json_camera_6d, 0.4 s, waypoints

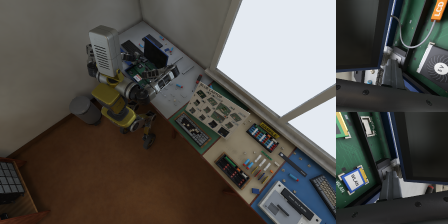R -71 -349 1511, 58 -19 79, 48 -71 -52, 0. L -252 -531 1597, 57 -19 80, -48 72 51, 0. Base. Camera 1268, -2 -41 -91
{"right": {"position": [-0.071, -0.349, 1.511], "rotation": [-0.658, -0.680, 0.323, 0.478, -0.709, -0.518], "gripper": 0.000}, "left": {"position": [-0.252, -0.531, 1.597], "rotation": [0.668, 0.673, -0.319, -0.477, 0.715, 0.511], "gripper": 0.000}, "base": [0.000, 0.000, 0.000]}

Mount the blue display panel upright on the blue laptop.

{"right": {"position": [-0.073, -0.352, 1.500], "rotation": [-0.660, -0.678, 0.323, 0.483, -0.712, -0.510], "gripper": 0.000}, "left": {"position": [-0.254, -0.534, 1.587], "rotation": [0.667, 0.673, -0.319, -0.481, 0.717, 0.505], "gripper": 0.000}, "base": [0.000, 0.000, 0.000]}
